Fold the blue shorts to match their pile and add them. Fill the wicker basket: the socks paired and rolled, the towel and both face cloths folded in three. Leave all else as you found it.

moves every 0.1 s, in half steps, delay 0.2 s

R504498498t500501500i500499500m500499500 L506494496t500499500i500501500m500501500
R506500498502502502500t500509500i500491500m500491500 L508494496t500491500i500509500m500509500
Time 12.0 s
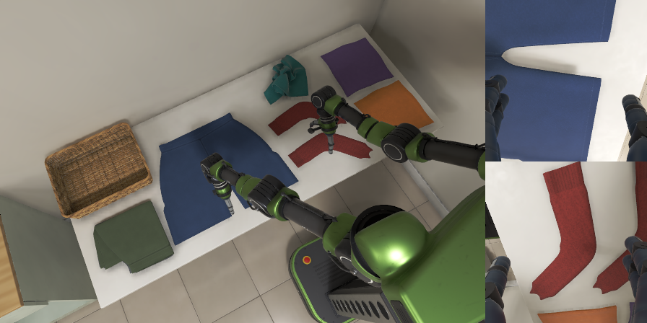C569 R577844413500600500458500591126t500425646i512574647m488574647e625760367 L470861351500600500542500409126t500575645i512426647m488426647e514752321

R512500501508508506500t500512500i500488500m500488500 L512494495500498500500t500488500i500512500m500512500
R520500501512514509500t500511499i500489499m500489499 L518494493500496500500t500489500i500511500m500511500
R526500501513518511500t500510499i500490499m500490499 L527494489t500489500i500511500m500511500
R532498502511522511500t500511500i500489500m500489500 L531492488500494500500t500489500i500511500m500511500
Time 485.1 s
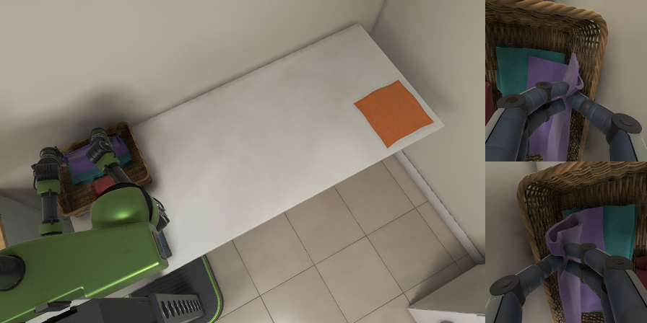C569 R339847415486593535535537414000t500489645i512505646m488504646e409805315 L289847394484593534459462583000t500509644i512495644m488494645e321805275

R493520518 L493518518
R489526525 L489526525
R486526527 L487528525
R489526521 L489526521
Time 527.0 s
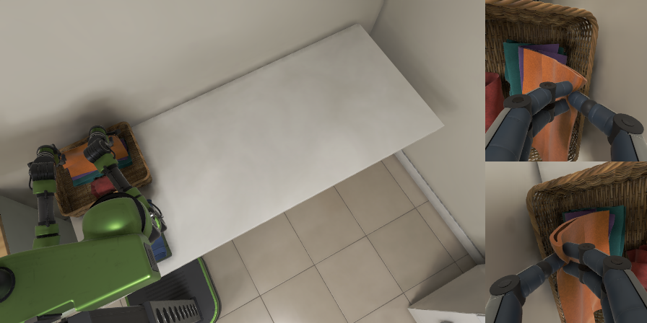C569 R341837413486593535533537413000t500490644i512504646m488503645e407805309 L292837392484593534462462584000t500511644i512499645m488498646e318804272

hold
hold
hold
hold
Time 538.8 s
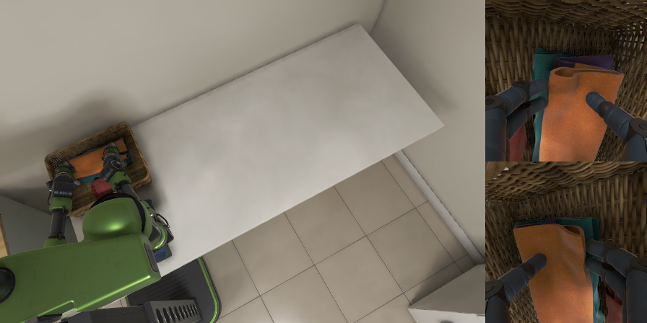C569 R346865402486593535534537414046t500468646i512531647m488531647e413808301 L297866381484593534461463584045t500532646i512470646m488470646e320807262

R502486494 L502486494
R502480494 L502480494
R502474492498500500500 L502472492498500500500
R502466492496500498500 L504466492496500498500
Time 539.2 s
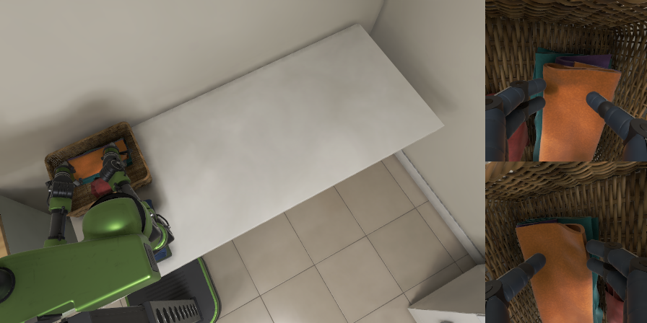C569 R346863402486593535534537414046t500468645i512531647m488531647e414808300 L297865381484593534461463584045t500532645i512469647m488469646e320807261

R505456488494500498500 L505454490494500498500
R505446486492500498500 L507444488492500496500
R507440484490500495500 L507438484490500495500
R507438484486500495500 L507436482488500493500
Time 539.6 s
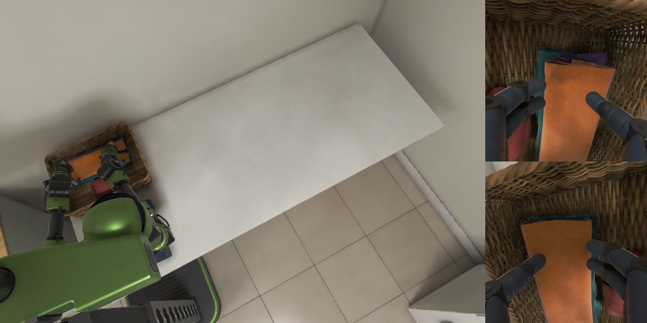C569 R347858401487594533534535413046t500468645i512531647m488531647e414808299 L297859379485593532460464585045t500531645i512469647m488469646e320808260

R507438482484500493500 L507436482486500493500
R507440482484500493500 L507436482484500493500
R507448482486500495500 L507444484486500495500
R507460486490500495500 L507456486490500495500
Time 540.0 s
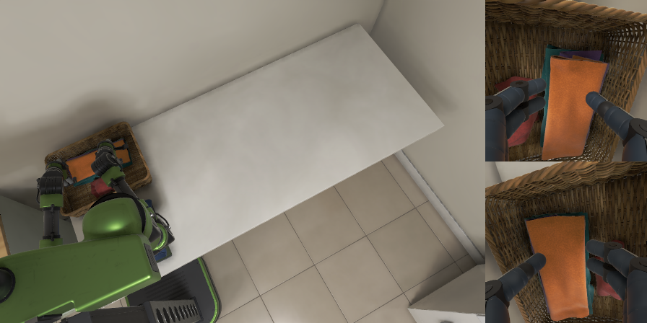C569 R348848398490596526535528410046t500468645i512531647m488531647e413808300 L299848377488596526459472587045t500531645i512469647m488469646e320807261

R505476490494500498500 L505474490494500498500
R502488494
hold
hold
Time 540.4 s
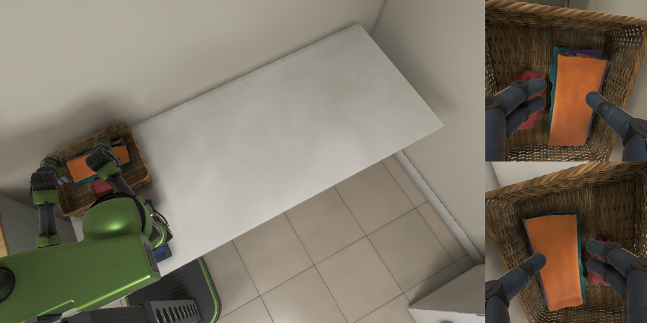C569 R349840396492598520535521409046t500468645i512531647m488531647e412807302 L300840374491598520458478588045t500531645i512469647m488469646e320807263

hold
hold
hold
R500498500
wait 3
R502494496t500496500i500504500m500504500 L502494494t500505500i500496500m500496500
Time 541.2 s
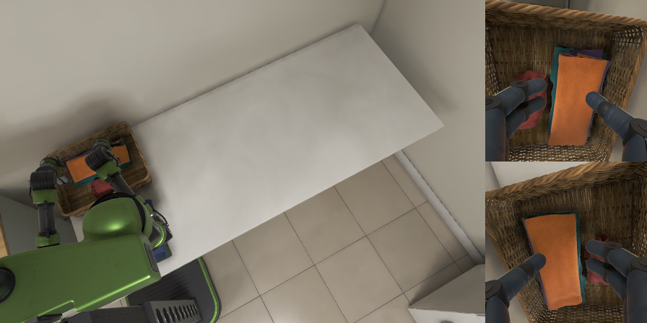C569 R349840395492598519535521409046t500468645i512531647m488531647e412807302 L300840374491598519458479588045t500531645i512469647m488469646e320807264

R504490492t500487500i500513500m500513500 L505490490500498500500t500513500i500487500m500488500
R509484486t500480500i500521500m500521500 L505484484498498500500t500521500i500480500m500480500
R511478483498502500500t500475500i500525500m500525500 L507478480t500525500i500475500m500475500
R513472477t500477500i500524500m500524500 L507474474498498498500t500524500i500476500m500473500
R516468473498502498500t500477500i500523500m500523500 L510470470498496498500t500523500i500476500m500476500
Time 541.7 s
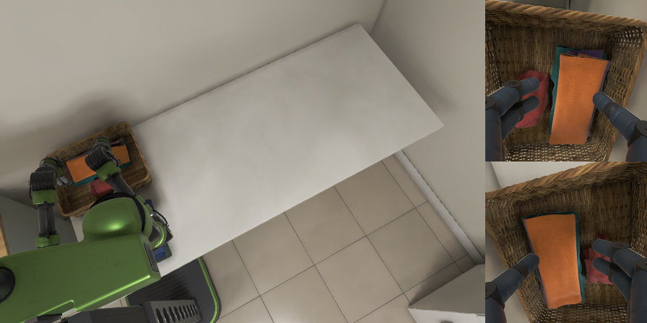C569 R350838395492598519535521409069t500456646i512542647m488542647e412808302 L300838373491598519458479588068t500543646i512458647m488458647e320807263

R518466469498502498500i500516499m500516499 L510466464i500484499
R518466467 L512464463498496500500
R520466465498504500500 L512466461498494500500
R522468465496504500500t500499500 L512468461496494498500
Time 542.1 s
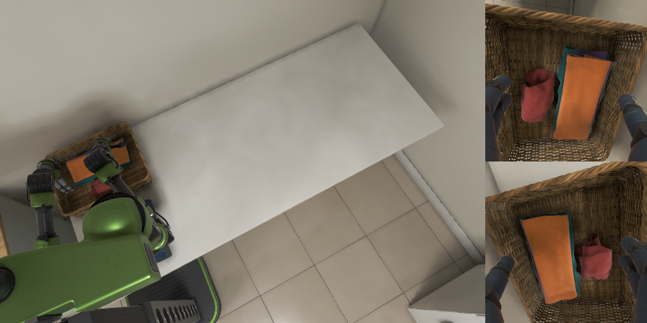C569 R352833390493598518534520408126t500428646i512572647m488572647e414808300 L302834368492598518456480588126t500573646i512428647m488428647e320807260

R522470463 L512470459
R520472463496504498500 L512470459498496498500
R520472463 L514474457498494500500
R522474461496506498500 L514474457496494500500
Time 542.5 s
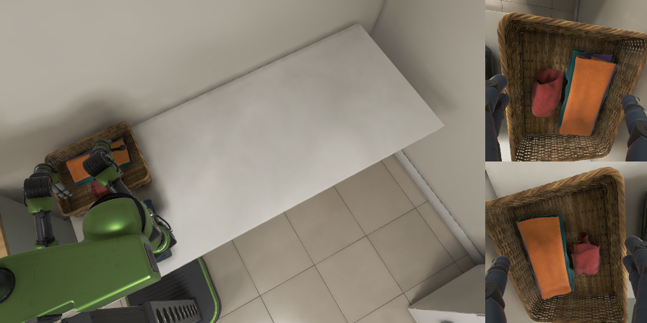C569 R356828384494598517532518407126t500425646i512574647m488574646e416808297 L304828361492598516453482587126t500575646i512426647m488426647e321808257

R524476461 L514476457496494498500
R524476461496506500500 L515476455496494498500
R524478459496506500500 L515478455496494498500
R524478457496506498500 L515478453496494498500
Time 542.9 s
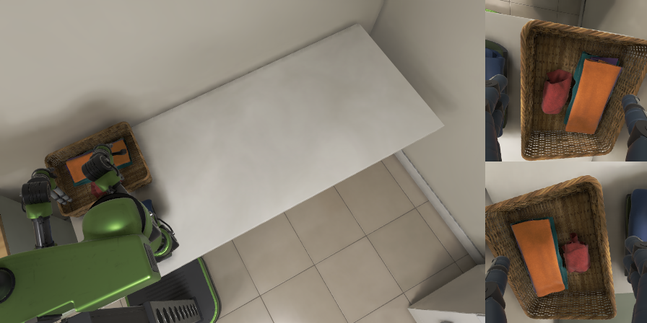C569 R360823378495599515530516406126t500425646i512574646m488574646e418809294 L306823354492599514450483585126t500575646i512426647m488426647e322809253

R524480457496506498500 L513478453
R524480457496506498500 L513480451496494498500
R526482457 L515482453
R527482455498506500500 L515484451496494498500
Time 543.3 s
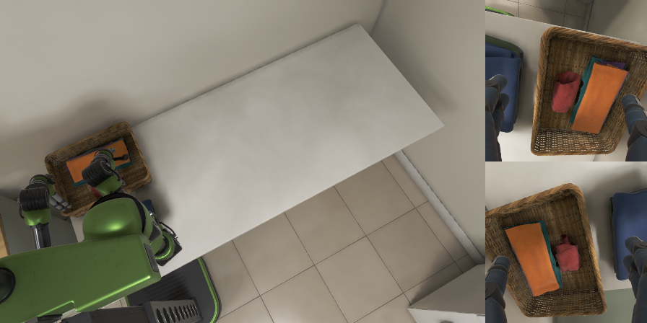C569 R364819371496599514527514405126t500425646i512574646m488574646e421809290 L308819346493599512447486584126t500575646i512426647m488426647e322809249

R526486457496506500500 L515486453496494498500
R524486459496506500500 L515486455
R520490463496504498500 L512488459498496500500
R518492469 L510490464498496500500
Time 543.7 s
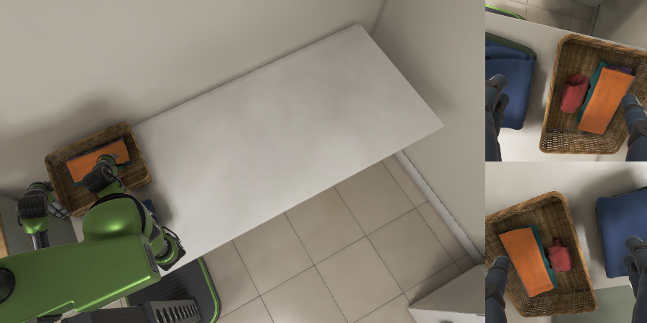C569 R368816363497599512523513404126t500425646i512574646m488574646e425809286 L311816338494599510444488582126t500575646i512426647m488426647e322809244

R515494475498502498500 L508494472
R511496483 L507496480498498500500
R507496488500502500500 L505498488
hold
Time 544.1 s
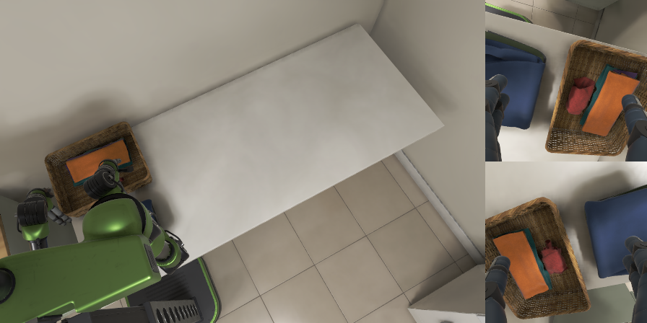C569 R372815358498599511522511403126t500425646i512574646m488574646e428809284 L313815331494599509442489581126t500575646i512426647m488426647e321809240

hold
R500500498
hold
hold
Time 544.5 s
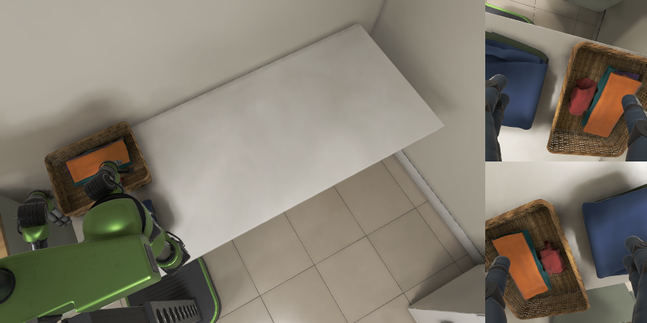C569 R373815357498599511521511403126t500425646i512574646m488574646e428809283 L313815330494599509442489581126t500575646i512426647m488426647e321809239

hold
hold
hold
hold
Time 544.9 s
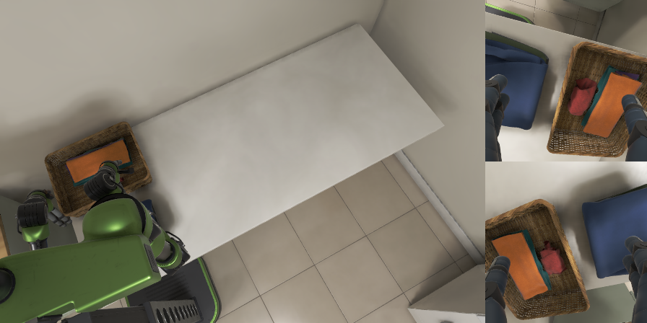C569 R372815357498599511521511403126t500425646i512574646m488574646e428809283 L313815330494599508442489581126t500575646i512426647m488426647e321809240

hold
hold
hold
hold
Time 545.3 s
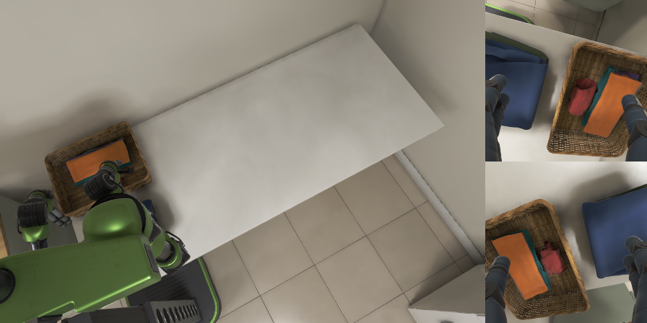C569 R372815357498599511521511403126t500425646i512574646m488574646e428809283 L313815330494599508442489581126t500575646i512426647m488426647e321809240

done
